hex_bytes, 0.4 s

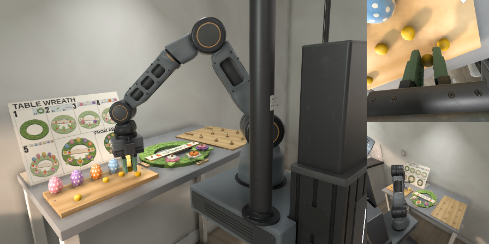R -194 302 761, 0 100 0, 91 0 41, 18. Base. Camera 347, -1 21 98, 100 6 0

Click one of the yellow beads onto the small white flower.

9ACC277A17F0807819E87800800800
